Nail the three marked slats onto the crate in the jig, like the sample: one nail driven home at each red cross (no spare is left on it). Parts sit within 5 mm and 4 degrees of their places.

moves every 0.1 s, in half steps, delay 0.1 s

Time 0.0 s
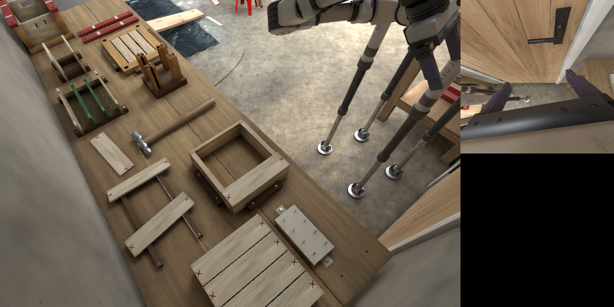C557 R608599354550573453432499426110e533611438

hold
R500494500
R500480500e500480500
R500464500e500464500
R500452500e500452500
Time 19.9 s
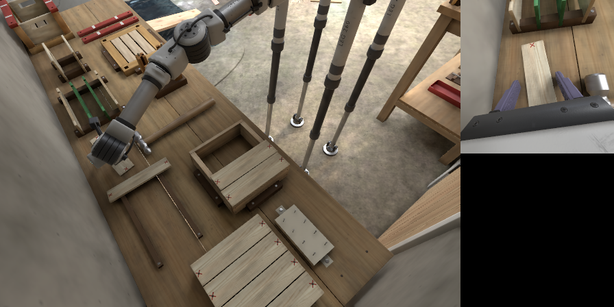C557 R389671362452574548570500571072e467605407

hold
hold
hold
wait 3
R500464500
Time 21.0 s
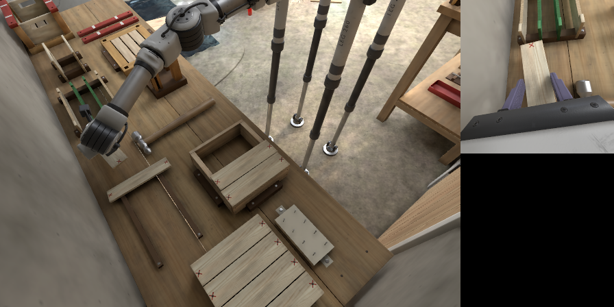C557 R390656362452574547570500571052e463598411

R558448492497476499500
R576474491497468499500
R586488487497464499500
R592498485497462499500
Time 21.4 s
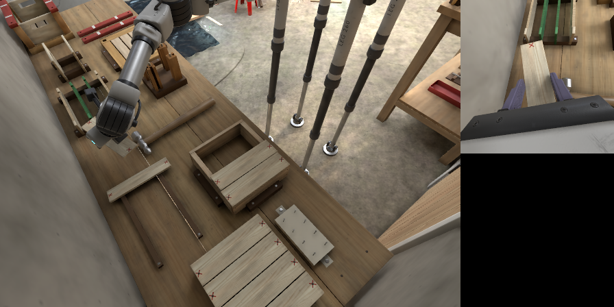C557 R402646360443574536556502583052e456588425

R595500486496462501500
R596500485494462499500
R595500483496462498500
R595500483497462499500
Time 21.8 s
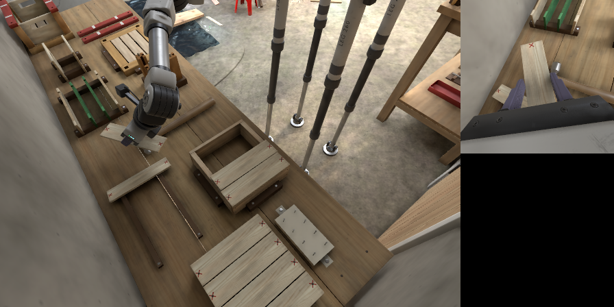C557 R421645357436575517532505595052e453585436

R595500483497460499500
R596500485494460499500
R598500484494462499500
R598500484496462501500
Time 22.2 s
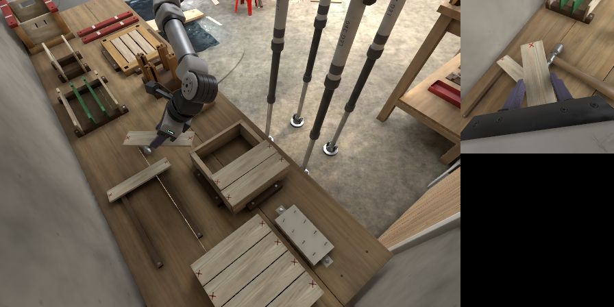C557 R440645354434575497504508600052e452583441

R597498482497462499500
R598498484497462499500
R599498485497460499500
R599498485496460501500
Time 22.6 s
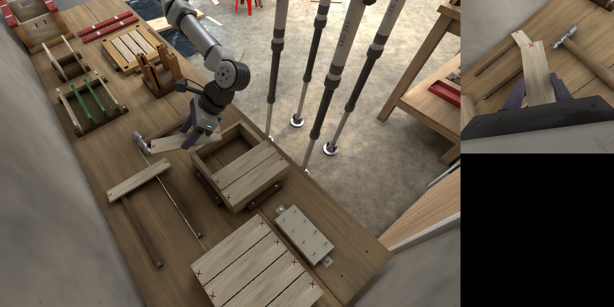C557 R461644351437574477477511597052e452582442

R597498486496462501500
R599500485494462499500
R599506485496462498500
R577524488497470499500
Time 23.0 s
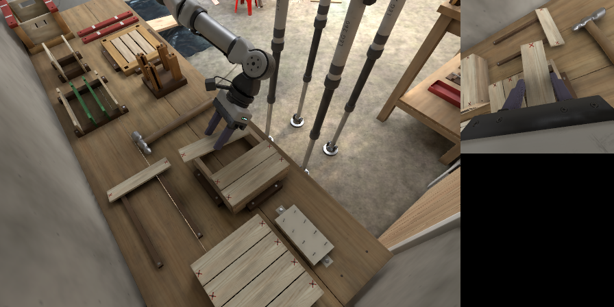C557 R481644348446573458452514587052e452582439

R546546493498482501500e502520479
R519544496500492500500
R506522498
hold
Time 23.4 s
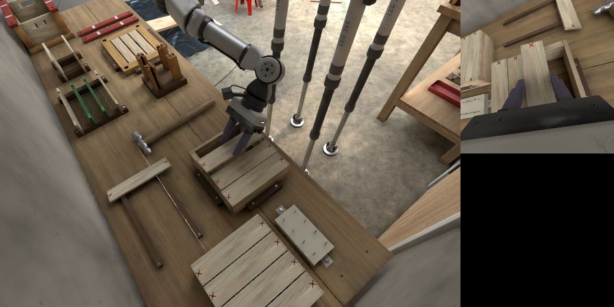C557 R490651347451573452442514580052e453585435

hold
hold
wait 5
R497510502
R498518504
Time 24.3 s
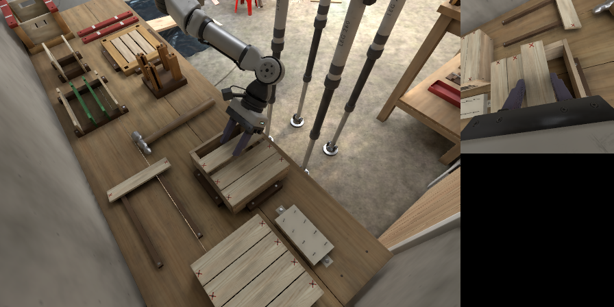C557 R489651347451573452442514580052e453586435

R498518504
R501512502
R502506499
R502502496497500499510
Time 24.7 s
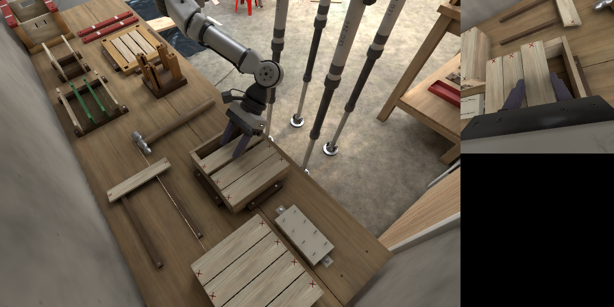C557 R489655348451573452442514580052e453588435

R501500497497500499508
R500500500
hold
hold
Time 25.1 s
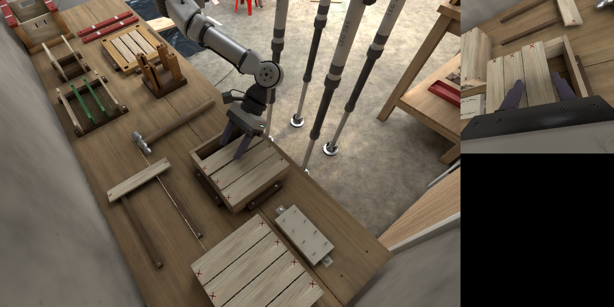C557 R489655347451572451442515580060e453588435

hold
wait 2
R505476504
R503452508501500502512
R480440506504500502500
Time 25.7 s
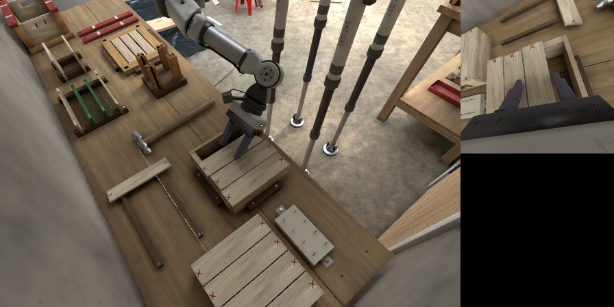C557 R490653348451572451442515580060e453588436

R451448502504500502500e496454539
R422468496504502502500
R403486494505502504500
R396500494507502503500
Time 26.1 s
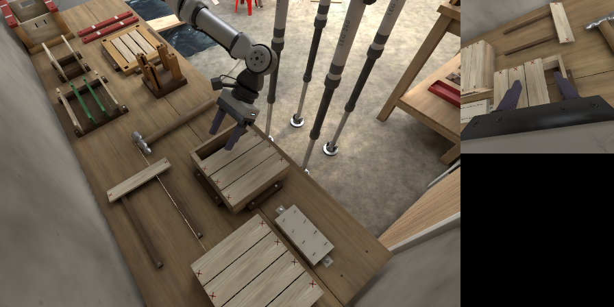C557 R481643348450573453442512581072e452579442

R395500495505502504500
R395500495505504504500e500484532
R395500495506504505500e500486524
R395500495506502505500e501492519
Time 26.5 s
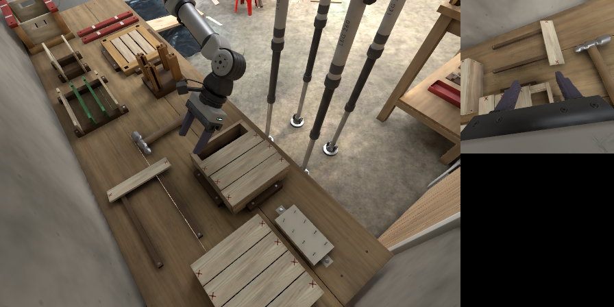C557 R460643347447573457443507582072e451577451

R398504497505502504500e500498517
R415512496505502504500
R437516497504502502500
R464514498
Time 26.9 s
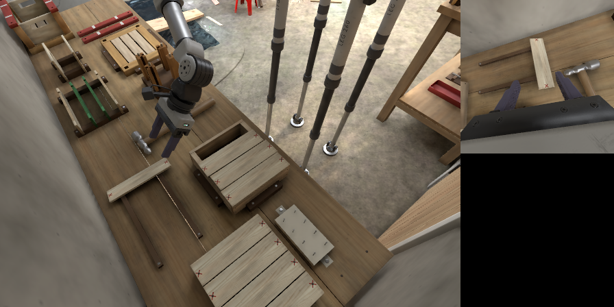C557 R439644346445574461445502583072e451576454

R487506499501500502500
R500500500
hold
hold
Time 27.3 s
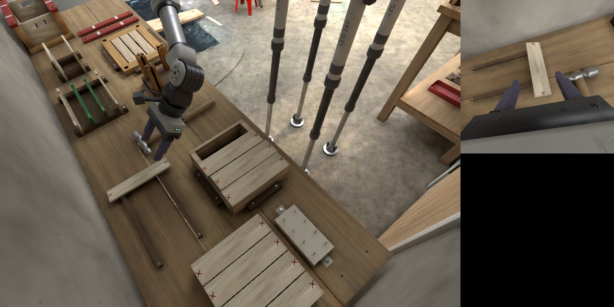C557 R435646345444574462445501583072e451577454

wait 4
R502502499
hold
hold
hold
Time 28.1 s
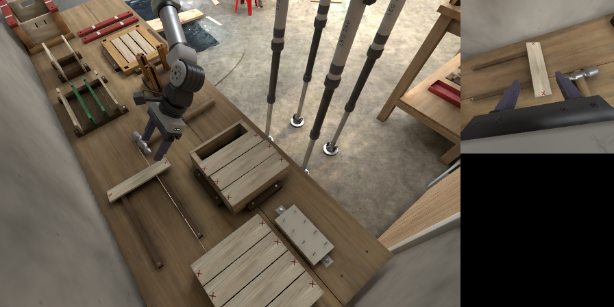C557 R435646345444573462445501583072e451577453

R485524489500500500494
R468550478500498500500
R456570467500496500500
R453572467500496500500
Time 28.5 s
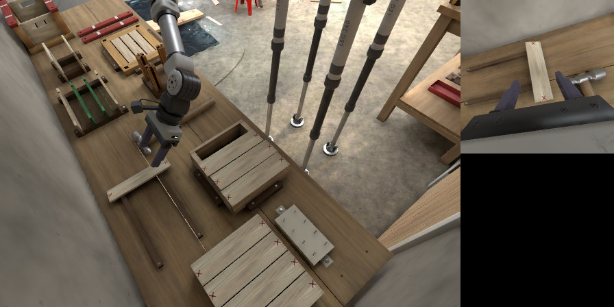C557 R431652342444574462444501583068e451581451

R460562470e501540470
R467548477498498501500e500528476
R481526486
R492510496
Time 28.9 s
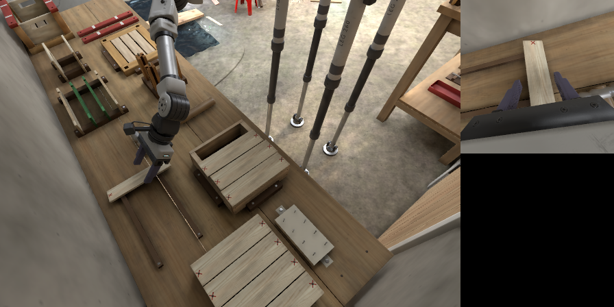C557 R423664336445573461443501582066e451589446

hold
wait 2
R493510493
R484522487
R479528488
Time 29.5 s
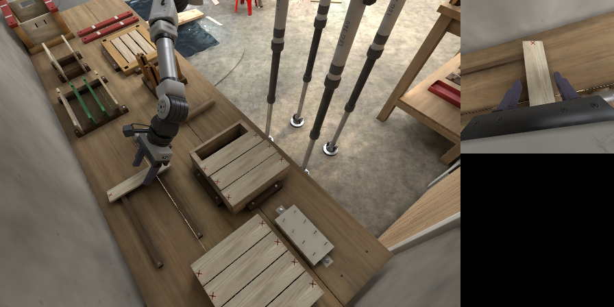C557 R422665336445573460443501582066e451591445

R477524491
R479514505
R481506515
R483500524
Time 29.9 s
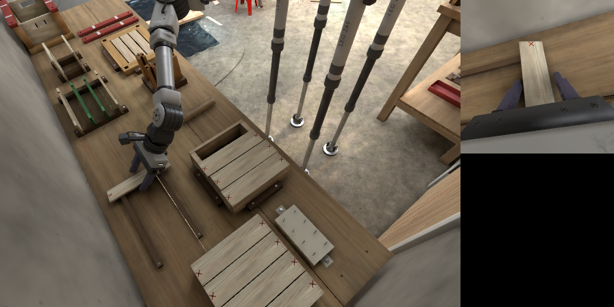C557 R418670334445573460443501582066e452594443

R484500523
R489500515
hold
hold
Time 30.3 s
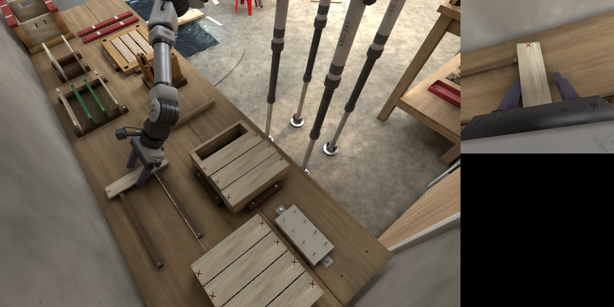C557 R415670338445573460443501582066e451594447

R500500500500500500474
hold
hold
hold
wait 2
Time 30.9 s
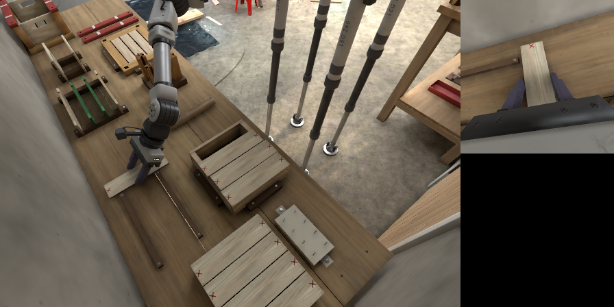C557 R415670338445573460443501582052e451594447

hold
hold
R500464500
R501426502
R504398502e500430510
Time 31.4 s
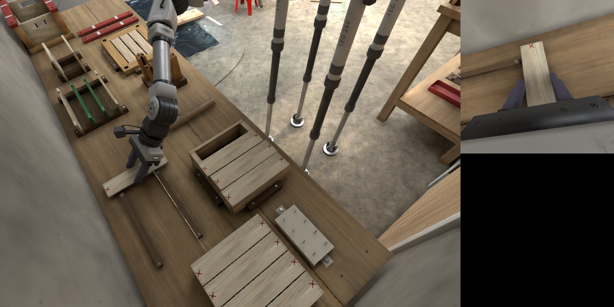C557 R415666338444573460443501582052e451593447

R512398504
R541418510498500497500
R572446521497500495500
R594472527495498496500
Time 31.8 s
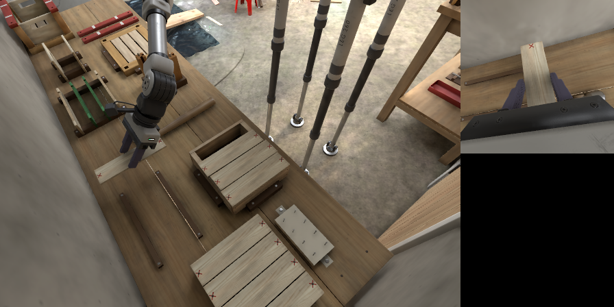C557 R421648340446574460443503582052e451580451

R603488529496498498500e501486526
R606498531495498496500e502490520
R606498531495500496500e501492516
R606498531495500496500
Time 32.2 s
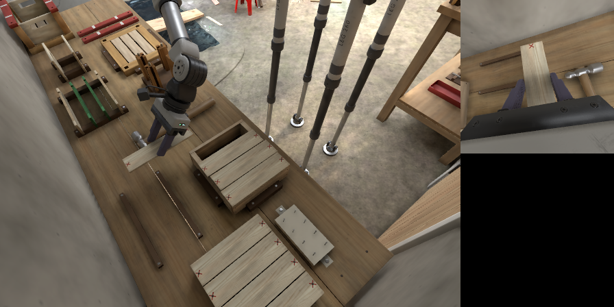C557 R441645346447573456442506581052e451577457

R605496529495500496500
R605498529495498496500
R606500531497498495500e499506491
R605504529497498495500e500508478
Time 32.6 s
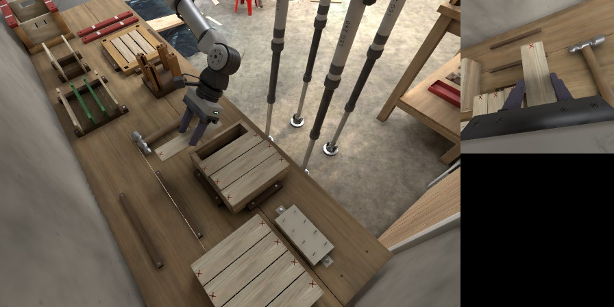C557 R463644353449573453441511580052e451578458

R599510527495500496500e498514472
R571532519e495528472
R540546512499500498500e497536478
R515536504e498526489
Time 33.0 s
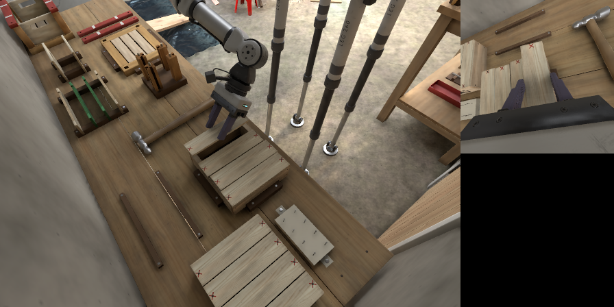C557 R480648358451572451441514580052e451581454

Re499512498
hold
hold
hold
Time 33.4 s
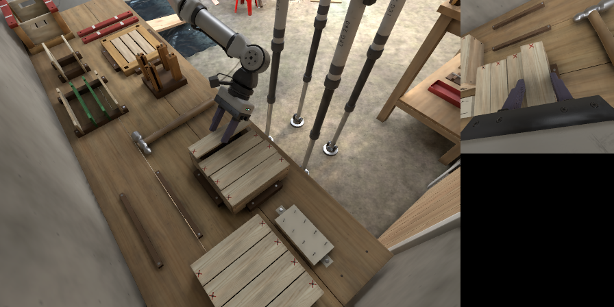C557 R481651358451573451441514580052e451584452

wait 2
R498512501
R498522501
R498520501
R500510500
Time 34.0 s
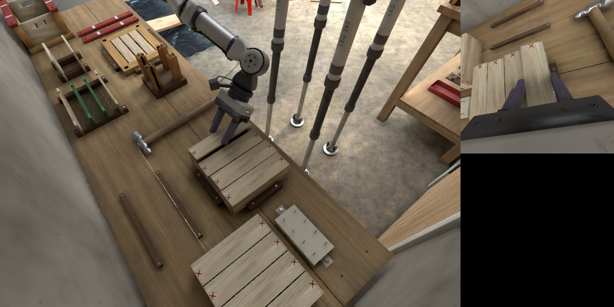C557 R481654359451573451441514580052e451586452

R502504499
R502502499499500498510
R502502499499500498508
R500500500
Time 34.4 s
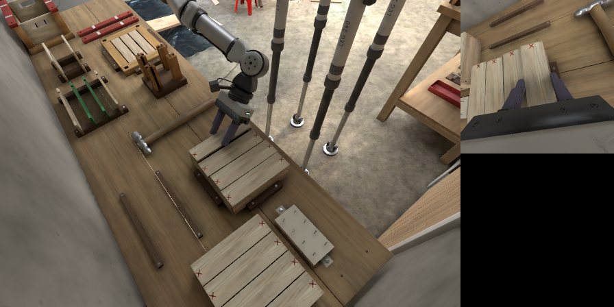C557 R481655358452573451442515580052e450587452

hold
hold
hold
hold
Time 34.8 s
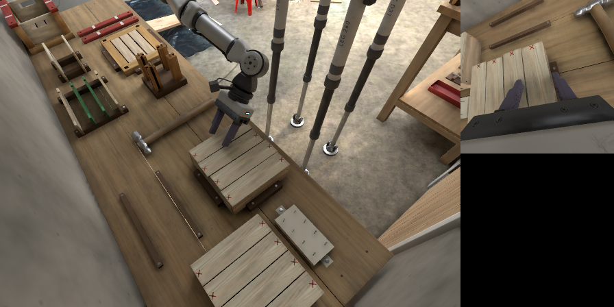C557 R481655358452573451442515580060e450587452

hold
R509476503e501478497
R523454506503500501460
R553458503507500500460
R583480496512500496460
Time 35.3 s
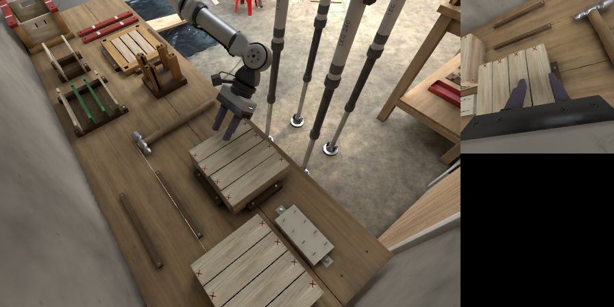C557 R484649359452573452442514580039e451583451

R604496492515498494469
R611502489517498493500e528512379
R614504489518498495500e540512371
R611506489518500495500e553494369
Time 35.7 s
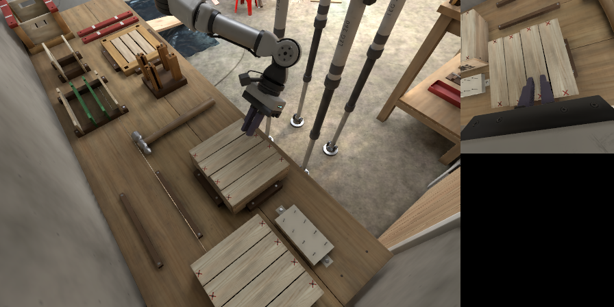C557 R505648358455580460441508580006e454584432

R597518489515500494500e555484389
R575530489512500496500e547496414
R542544493
R513548494
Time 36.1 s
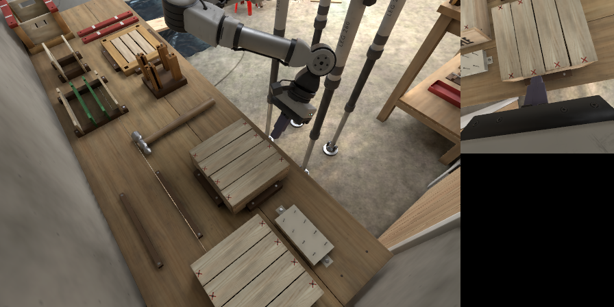C557 R523652356457584468441501581000e464584409

R498538497
hold
hold
hold
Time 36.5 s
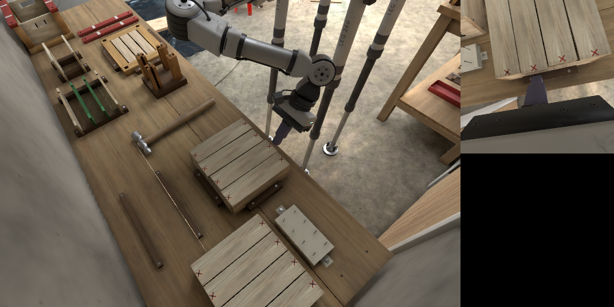C557 R524658355457585468441501581000e466587406

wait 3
R494500495502498499500
R487500492
R486500490
R490500492
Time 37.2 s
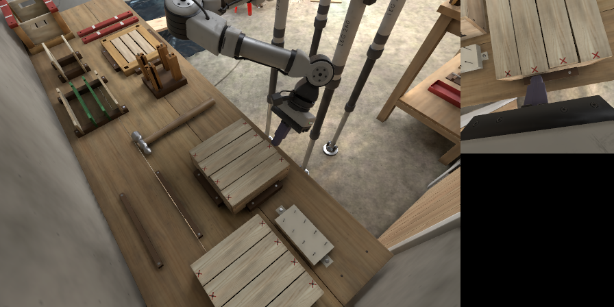C557 R522658354458585468440501580000e465587407

hold
hold
hold
R505484504
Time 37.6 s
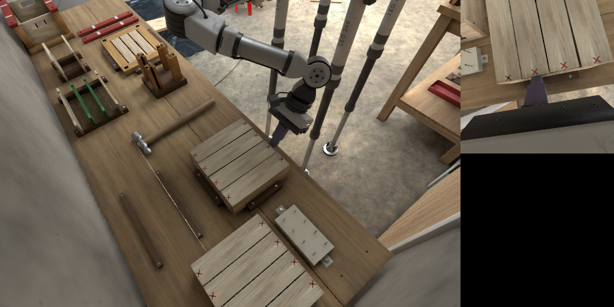C557 R521658353458585468440501580000e465587408

R507464507500500500540
R500436507500500500540
R485422510499500503540
R452438521498500504540
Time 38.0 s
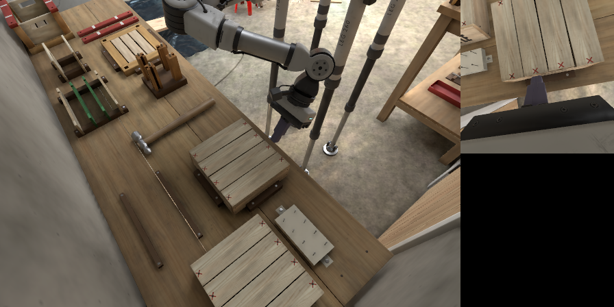C557 R522651354458585468440501580000e464584409

R419466534498500504540
R397490542498500504540
R396498543496500505529
R396502543
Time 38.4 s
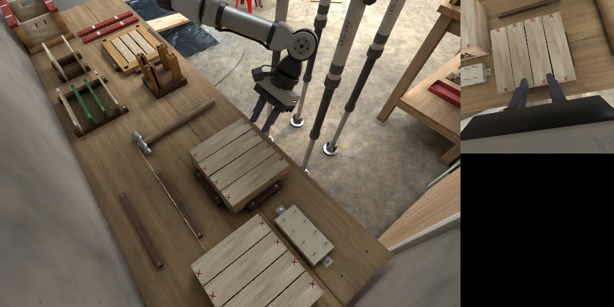C557 R508643360456583467440500580045e457577426

R397500542498500504500
R396502543496500505500
R396502543496498505500
R397502544496498505500e509484630
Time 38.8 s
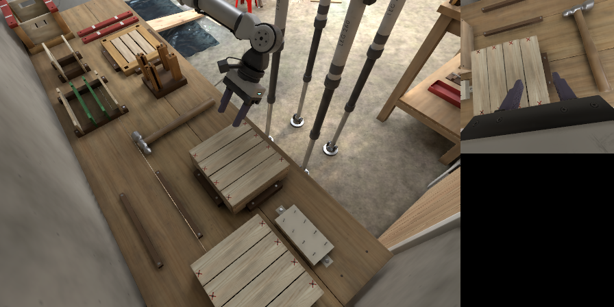C557 R486643369454581465440501580060e452575453

R397500544496500505500
R396500543496500505500
R396500543496500505500
R397502542496500505500e530496589
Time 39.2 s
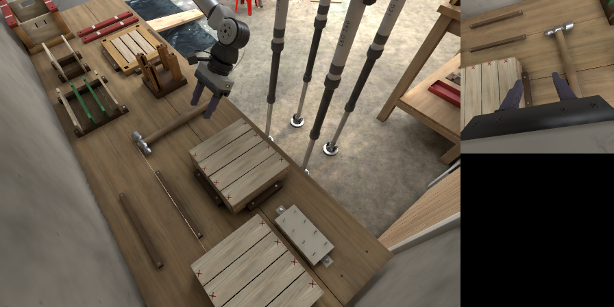C557 R465643377451579462439501580060e455572478

R402506541496500505500e530496579
R416516533496498505500e524506559
R436524527e516516545
R464518515497500502500e508514519
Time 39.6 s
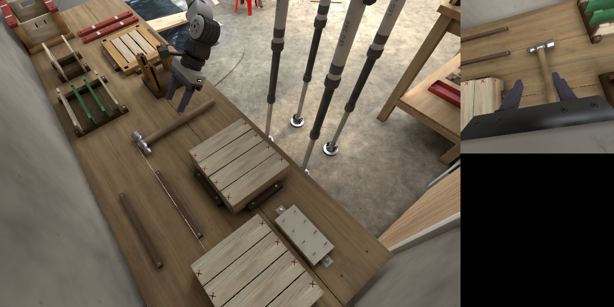C557 R445645385449576460439501579060e460572494

R487508506e503506505
Re501500497
hold
hold
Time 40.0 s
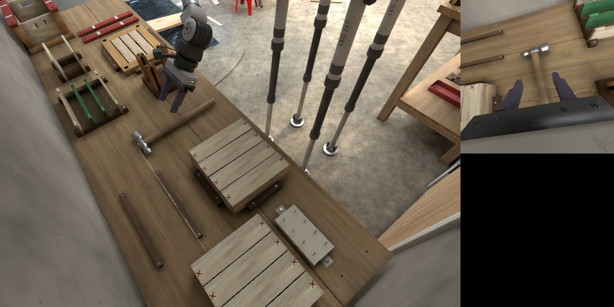C557 R441647387448575459439501579060e461574497

hold
R485524486501500502490
R469550473501498502500
R458570463
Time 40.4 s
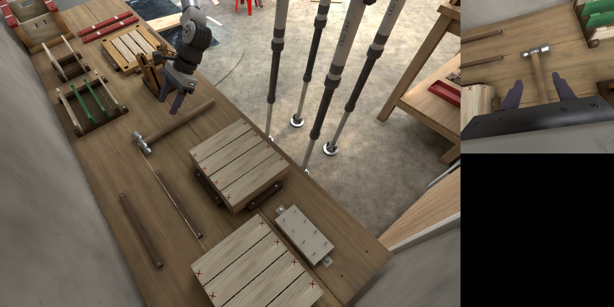C557 R439650385448575459439500579060e461575496

R455574463500498500500
R458568463500498500500
R461560468e484540463
R471542476
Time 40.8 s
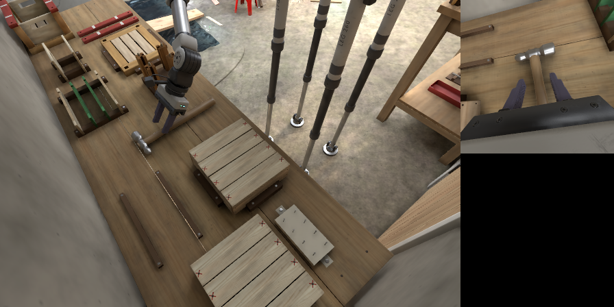C557 R430664378449575459438500578050e456587488

R481528486
R490514492
hold
hold
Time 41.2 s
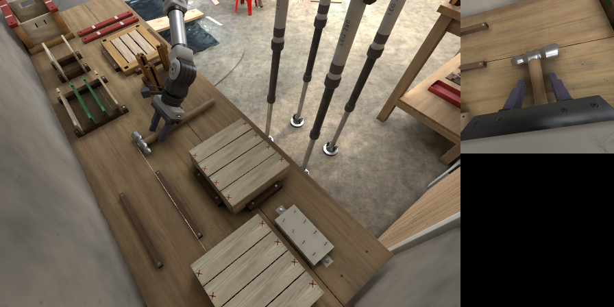C557 R426670375449575459438500578050e455591484

R501500502500500500460
R501500502500500500460
R500500500500500500460
R500500500500500500460
R500500500500500500467
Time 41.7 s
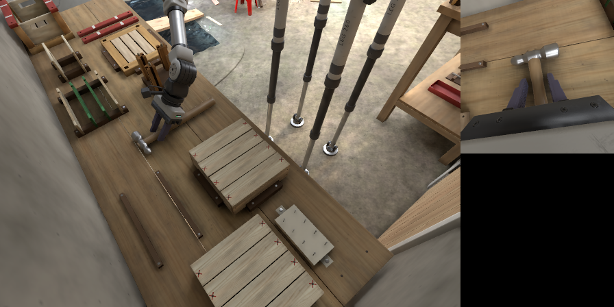C557 R427670375449575459437500578033e455591484

R500500500
hold
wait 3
R500470500
R500440500
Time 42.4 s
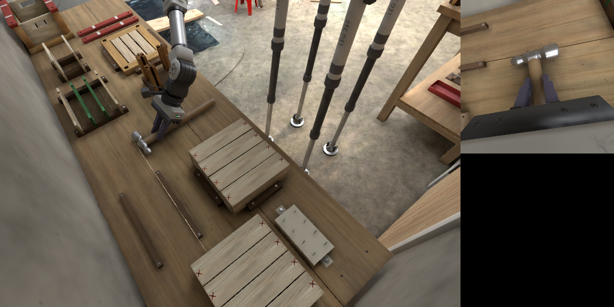C557 R427670375449575459438500578023e455591484

R499412498e505432507
R502406499e507428507
R500416500e509438503
R500436500
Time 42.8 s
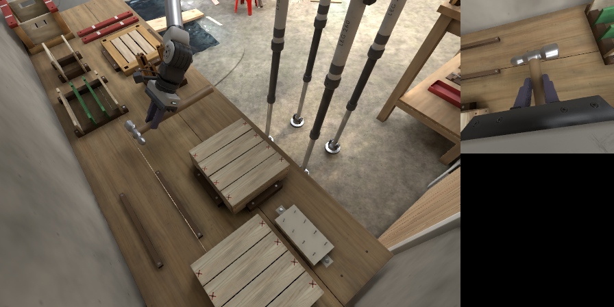C557 R427653375449575459437500578023e455580485

R500464500
hold
hold
hold
B499502500
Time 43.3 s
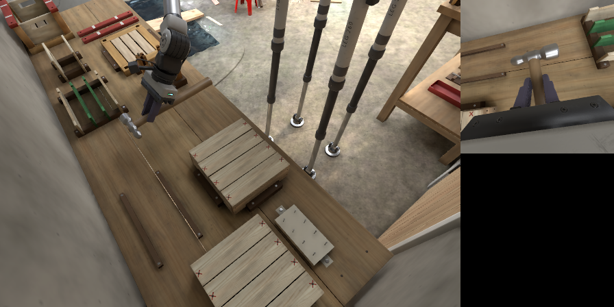C557 R427647375449575459437500578023e457574486

B498505500
B497511500
B496517499
B495524499
